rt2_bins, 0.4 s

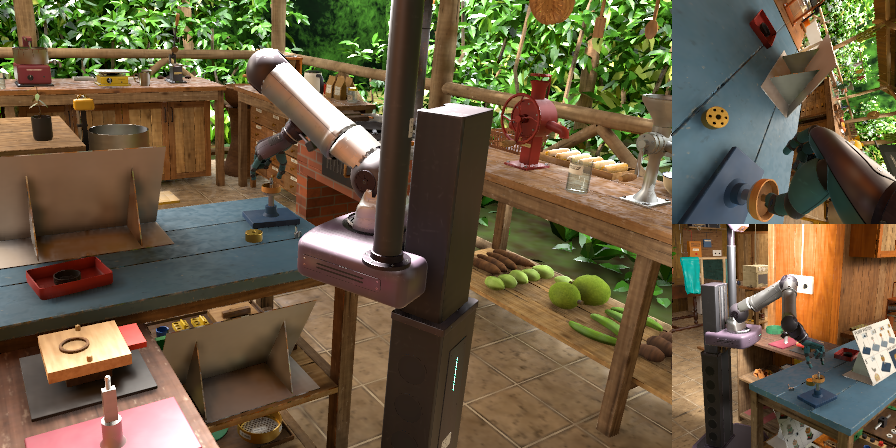R 587 -245 160, 34 -23 -91, 56 83 0, 40, tips 15 9 124, 15 85 126, 6 44 74, -10 40 66, -21 39 59. Base. Camera -553 1037 626, 53 -78 -34, -81 -58 5

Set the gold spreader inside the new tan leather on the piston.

0 106 178 88 128 128 145 147 128 128 128 128 128 128 128 128 128 128 128 128 128 128 128 128 128 128
